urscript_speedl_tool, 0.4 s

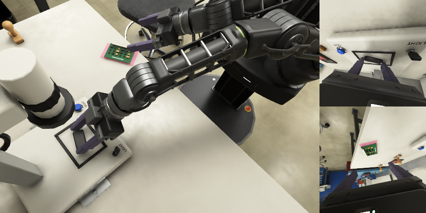R -27 482 501, -81 54 21, -25 0 -97, 110. L -170 548 168, -66 70 -27, 39 0 -92, 59. Camera 602, 8 89 45, 100 -9 0

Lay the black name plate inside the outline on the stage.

speedl(in_tool([0.000, 0.000, 0.000, 0.00, 0.00, 0.00]), a=5) # right
rq_move(0) # right
speedl(in_tool([0.001, 0.001, 0.000, 0.00, 0.00, 0.00]), a=5) # left
rq_move(81) # left
